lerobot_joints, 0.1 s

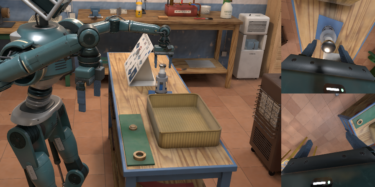R joints 124 69 -97 94 -76 114 -153, 411 -405 417, 0 0 -100, 0 100 0, 110. L joints 94 74 -99 67 -87 86 -79, 452 577 207, 0 -1 -100, -95 -31 0, 72. Torso joints 475. Base. Camera 814 -1334 899, -23 88 -41, 96 26 4
{"right_j1.pos": 123.7, "right_j2.pos": 69.0, "right_j3.pos": -96.7, "right_j4.pos": 93.6, "right_j5.pos": -75.8, "right_j6.pos": 113.8, "right_j7.pos": -153.1, "right_grip.pos": 100, "left_j1.pos": 93.9, "left_j2.pos": 73.6, "left_j3.pos": -98.6, "left_j4.pos": 66.6, "left_j5.pos": -86.8, "left_j6.pos": 85.9, "left_j7.pos": -79.4, "left_grip.pos": 65, "t1.pos": 475.2, "forward.pos": 0.0, "left.pos": 0.0, "turn_left.pos": 0.0}

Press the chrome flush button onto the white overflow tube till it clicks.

{"right_j1.pos": 123.6, "right_j2.pos": 69.0, "right_j3.pos": -96.7, "right_j4.pos": 93.6, "right_j5.pos": -75.8, "right_j6.pos": 113.7, "right_j7.pos": -153.1, "right_grip.pos": 100, "left_j1.pos": 93.9, "left_j2.pos": 73.5, "left_j3.pos": -98.6, "left_j4.pos": 66.5, "left_j5.pos": -86.7, "left_j6.pos": 85.9, "left_j7.pos": -79.4, "left_grip.pos": 68, "t1.pos": 475.2, "forward.pos": -0.1, "left.pos": 0.1, "turn_left.pos": 0.0}
